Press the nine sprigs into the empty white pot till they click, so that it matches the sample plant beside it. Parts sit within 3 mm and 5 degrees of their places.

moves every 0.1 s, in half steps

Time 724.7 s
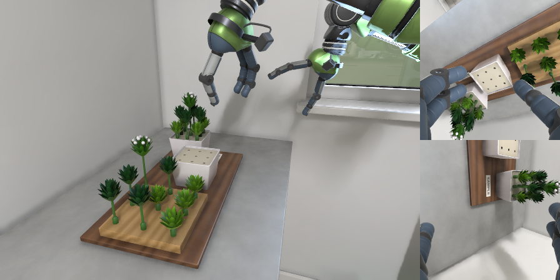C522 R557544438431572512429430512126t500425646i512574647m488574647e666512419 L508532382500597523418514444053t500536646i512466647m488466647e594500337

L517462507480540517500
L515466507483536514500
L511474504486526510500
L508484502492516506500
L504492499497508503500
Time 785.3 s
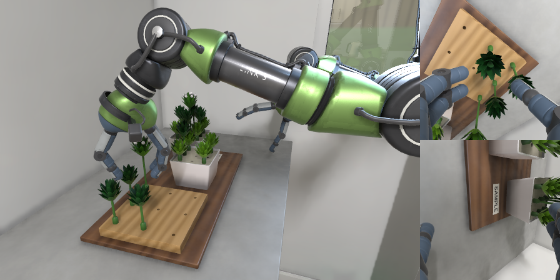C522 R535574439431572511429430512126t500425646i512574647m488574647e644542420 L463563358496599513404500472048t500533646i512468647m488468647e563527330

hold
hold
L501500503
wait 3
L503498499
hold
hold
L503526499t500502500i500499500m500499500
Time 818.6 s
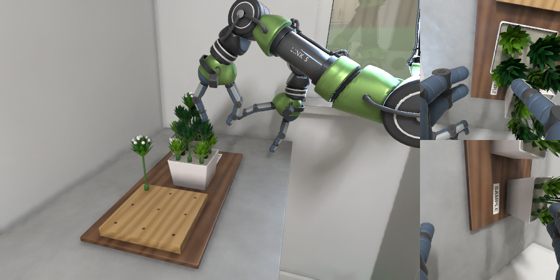C522 R535574439431572511429430512126t500425646i512574647m488574647e644543420 L502552410502599514403499524049t500534648i512468646m488468647e578531346

L388480457501494498500t500499498
L373494450500492500500
L363502447500492500500t500499498
L359506448500492500500
L361506449500492500500
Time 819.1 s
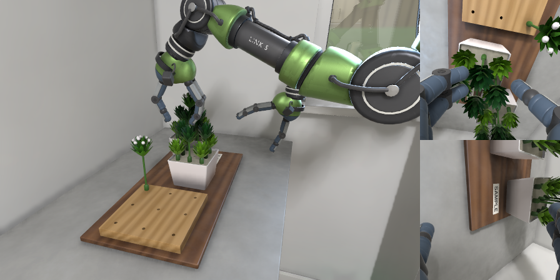C522 R535574439431572511429430512126t500425646i512574647m488574647e644542420 L477551402503599514402500519048t500533646i512468646m488468647e563521347

L372506454
L391504460501494503500
L427502471
hold
L488498492
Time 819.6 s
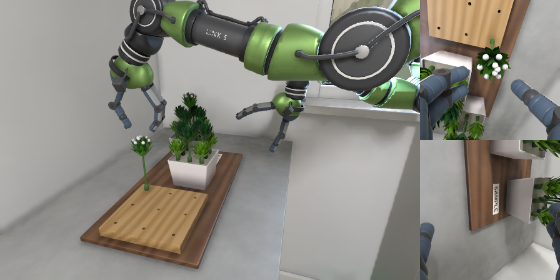C522 R535574439431572511429430512126t500425646i512574647m488574647e644542420 L457552395503599514401500516048t500533646i512468646m488468647e550510346

hold
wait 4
L503500499
hold
hold
L504528499t500506500i500494501m500494500
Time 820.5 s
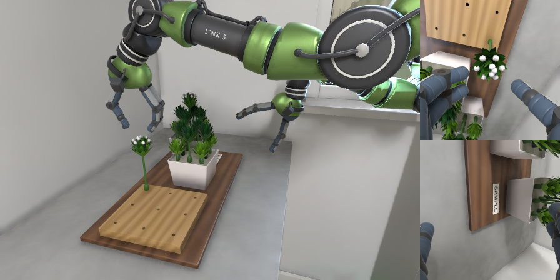C522 R535574439431572511429430512126t500425646i512574647m488574647e644542420 L457552395502599514401500516049t500533646i512468646m488468647e550510346

L504554499
L504568499i500495500
L503560499
L503540499
hold
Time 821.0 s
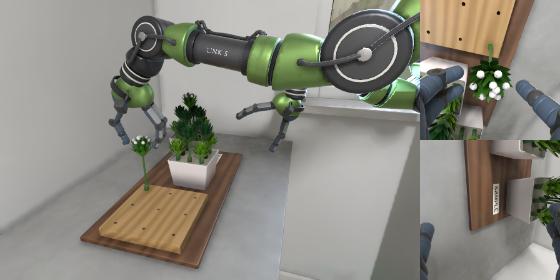C522 R535574439431572511429430512126t500425646i512574647m488574647e644542420 L457563395502599514401500516060t500539646i512462647m488462647e551511346

hold
hold
hold
Lt500490500i500508500m500508500
Li500506501m500507501
Lt500490500i500506500m500507500
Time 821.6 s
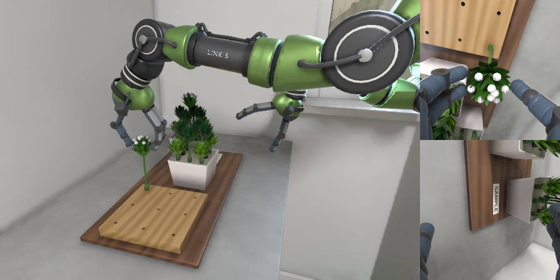C522 R535574439431572511429430512126t500425646i512574647m488574647e644542420 L457563395502599514401500516048t500532646i512466647m488467647e551511346

Lt500491500i500506501m500507500
Lt500491500i500507500m500508500
Lt500490499
Lt500491499
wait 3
L503466499
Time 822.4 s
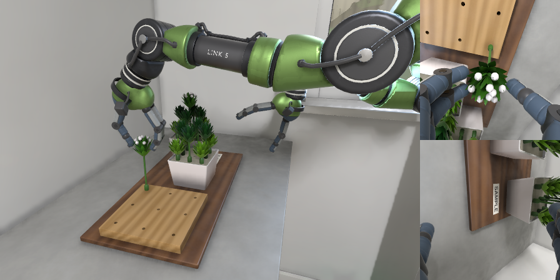C522 R535574439431572511429430512126t500425646i512574647m488574647e644542420 L457563395502599514401500516042t500528647i512468648m488469648e551511346

L503432499
L501392498
L504372501
L515362507
L530366518
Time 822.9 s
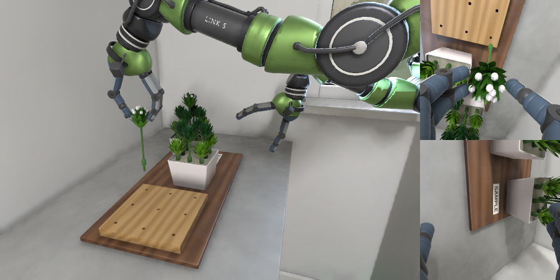C522 R535574439431572511429430512126t500425646i512574647m488574647e644542420 L458543395502599514401499516041t500527647i512468648m488469648e550509347

L555380534
L577396549
L592412560
L603420567
L605426568
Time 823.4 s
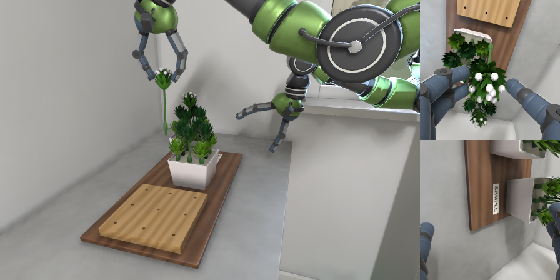C522 R535574439431572511429430512126t500425646i512574647m488574647e644542420 L473523406501599514401499516041t500527647i512469648m488470648e553509353

L603438567
L586488554
L563540538
L538574520
L520578508
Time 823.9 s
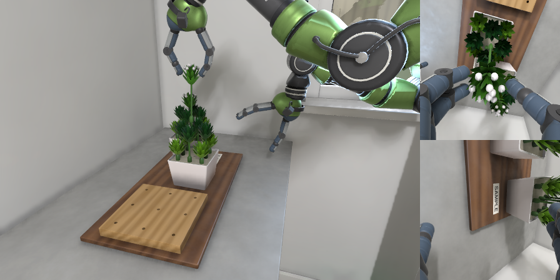C522 R535574439431572511429430512126t500425646i512574647m488574647e644542420 L487526415502599514401500516041t500527647i512469648m488470648e561513358

L508556500
hold
hold
L503502499
hold
hold
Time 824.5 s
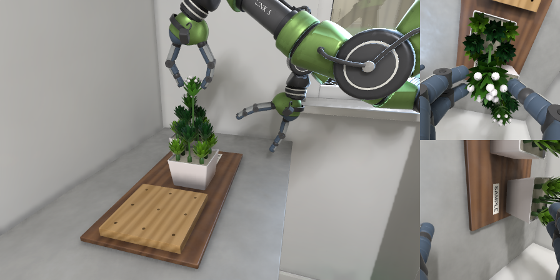C522 R535574439431572511429430512126t500425646i512574647m488574647e644542420 L487531415502599514401500516044t500529647i512467648m488468649e563516356

L503522499
L504546499
L504568499
L504572499
L503562499
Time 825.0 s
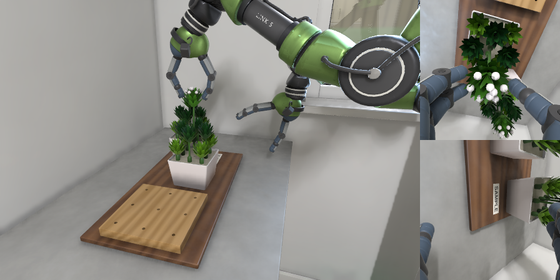C522 R535574439431572511429430512126t500425646i512574647m488574647e644542420 L487541415502599514401500516046t500530648i512466648m488468649e566519354

L503552499
L503542499
L503536499
L503526497
hold
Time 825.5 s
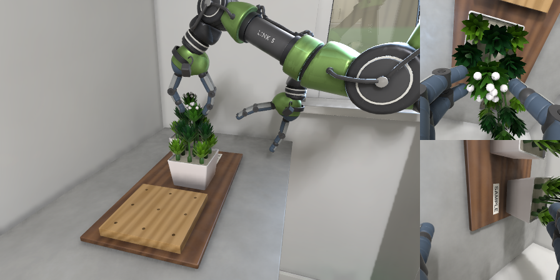C522 R535574439431572511429430512126t500425646i512574647m488574647e644542420 L487549416502599514401500516046t500530648i512466648m488468649e567521353

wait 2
Lt500493499i500505499m500506499
Lt500498500i500502500m500502500
Lt500501500i500499500m500499500
Lt500502500i500498500m500498500
L503500499t500503500i500496500m500496500
Lt500504500i500495500m500495500
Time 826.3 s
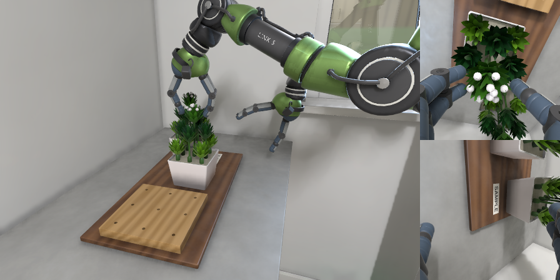C522 R535574439431572511429430512126t500425646i512574647m488574647e644542420 L487549415502599514401500516051t500532648i512464648m488466649e568521353

Lt500508498i500494499m500495499
Lt500505498i500499499m500499498
Li500503498
Lt500500499i500504499
L503494499t500499500m500501500
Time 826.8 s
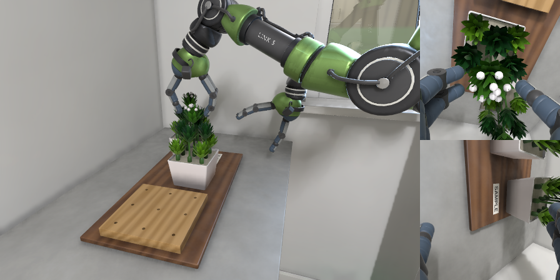C522 R535574439431572511429430512126t500425646i512574647m488574647e644542420 L487549415502599514401500516058t500538646i512463647m488463647e568521353

L503470499t500499500m500501500
L509446497
L536442490
L565456485
L564482484
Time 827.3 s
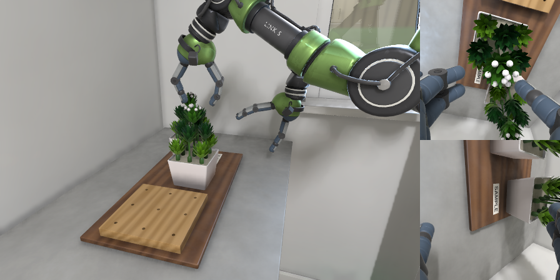C522 R535574439431572511429430512126t500425646i512574647m488574647e644542420 L493541414502599514401499516057t500537646i512464647m488464647e569522353

L543498488
L521512494
L509522497
L505530497
L508538496
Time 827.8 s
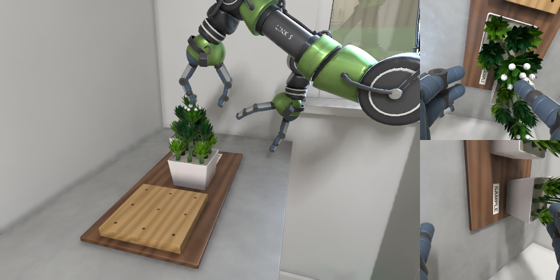C522 R535574439431572511429430512126t500425646i512574647m488574647e644542420 L496543414500599515401498516056t500537645i512464647m488464647e572525352

L509548497
L509556497
L508556496
hold
L506550495496500486500t500498502
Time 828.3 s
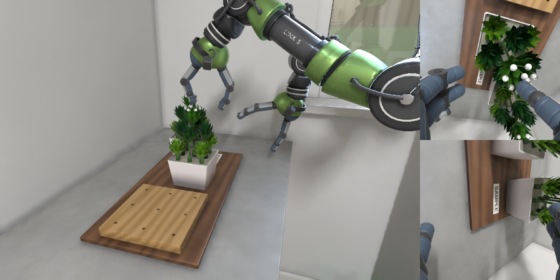C522 R536573439431571512430430512126t500425646i512574647m488574647e644542420 L497544414495599516402493516058t500539644i512464647m488464647e574527350

hold
Lt500497503
Lt500496503
L503544497t500502503i500495500m500495500
L499518497t500512503i500487500m500487500
L494486498t500515503i500486500m500486500
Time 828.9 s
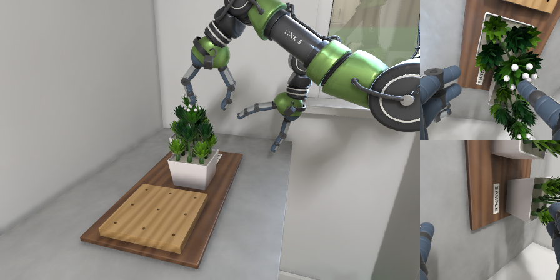C522 R536574439431571512430430512126t500425646i512574647m488574647e644542420 L497543413496599515401493516068t500542646i512456647m488456647e575527350

L492454498t500516502i500490500
L495426494t500515500
L515398484t500504499
L544394465t500497499
L571408447t500495499
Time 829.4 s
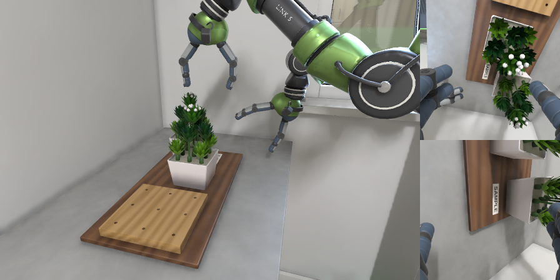C522 R535574439431572511429430512126t500425646i512574647m488574647e644542420 L499529411502599514401499516087t500554647i512450647m488450647e570523354

L586430432
L584450432
L571464438
L548478458
L529490475
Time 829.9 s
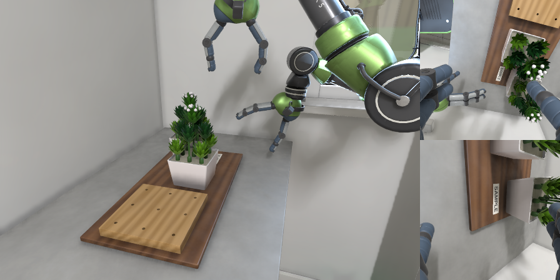C522 R535574439431572511429430512126t500425646i512574647m488574647e644542420 L513520400502599514401499516085t500552646i512449647m488449647e574527350

hold
hold
hold
hold
hold
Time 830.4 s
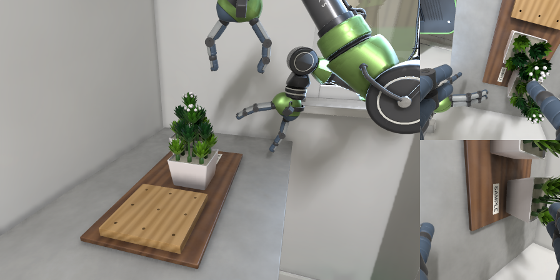C522 R535574439431572511429430512126t500425646i512574647m488574647e644542420 L514520399502599514401500516085t500552646i512449647m488449647e575527350

hold
hold
hold
hold
hold
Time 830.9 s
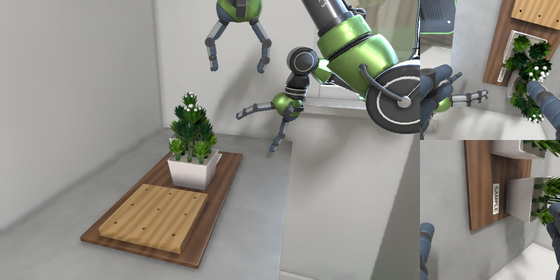C522 R535574439431572511429430512126t500425646i512574647m488574647e644542420 L514520399502599514401500516085t500552646i512450647m488449647e575527350

done
